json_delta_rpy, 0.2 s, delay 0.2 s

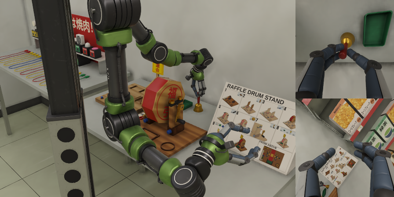R 434 -420 378, 97 25 -4, 15 -69 -71, 42, tips 0 -30 145, 12 29 147, -12 29 147. L 560 501 103, 5 -13 -99, -39 91 -14, 6, tips 0 12 145, 12 -10 146, -12 -12 147. Base. Camera 43 -1184 905, 12 90 -43, 99 -15 -3

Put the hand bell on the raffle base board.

{"left": {"position": {"x": -0.6, "y": -3.9, "z": 20.3}, "rotation": {"roll": 0.0, "pitch": 0.0, "yaw": -0.2}, "grip": 0.00, "thumb": {"thumb_x": 0.0, "thumb_y": -0.9, "thumb_z": 0.1}}}
